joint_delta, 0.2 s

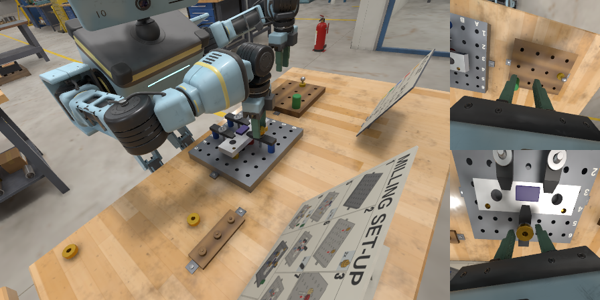R joints 124 3 -85 85 -86 95 -115, 476 59 99, 0 1 -100, -30 95 1, 42. L joints 143 74 -91 125 -72 104 -126, 379 343 168, -1 0 -100, -2 100 0, 34. Torso joints 368. Base. Camera 812 -376 508, -58 49 -65, 73 66 -15

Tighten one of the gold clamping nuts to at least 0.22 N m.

R496498506499495506269500
